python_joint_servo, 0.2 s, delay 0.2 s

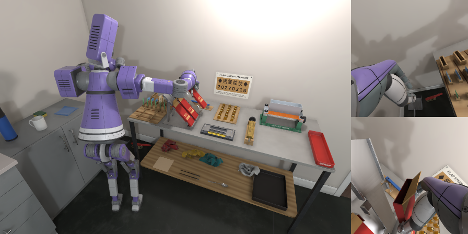R joints 132 105 -111 95 70 -55 16, 381 -615 205, -4 -9 -99, 93 -36 0, 72, tips 15 4 124, 24 91 126, 6 91 125, -10 43 56. L joints 106 17 -81 109 50 -98 86, 483 -44 259, 0 0 -100, -100 0 0, 5, tips 15 -32 124, 16 -61 125, 6 -44 74, -10 -40 66. Torso joints 469. Base. Camera -1059 -520 881, 84 4 -54, 4 -100 -1
right.servo_j([2.303, 1.829, -1.943, 1.661, 1.219, -0.951, 0.271])
right.gripper.move(0.072)
right.move_thumb(0.015, 0.004, 0.124)
right.move_index(0.024, 0.091, 0.126)
right.move_middle(0.006, 0.091, 0.125)
right.move_ring(-0.010, 0.043, 0.056)
left.servo_j([1.847, 0.297, -1.411, 1.908, 0.874, -1.711, 1.501])
left.gripper.move(0.005)
left.move_thumb(0.015, -0.032, 0.124)
left.move_index(0.016, -0.061, 0.125)
left.move_middle(0.006, -0.044, 0.074)
left.move_ring(-0.010, -0.040, 0.066)
torso.move(0.469)
base.move(0.000, 0.000, 0.000)

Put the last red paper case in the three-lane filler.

right.servo_j([2.280, 1.816, -1.972, 1.678, 1.190, -0.914, 0.325])
right.gripper.move(0.057)
right.move_thumb(0.015, 0.013, 0.125)
right.move_index(0.023, 0.086, 0.125)
right.move_middle(0.006, 0.087, 0.125)
left.gripper.move(0.006)
left.move_index(0.015, -0.061, 0.126)
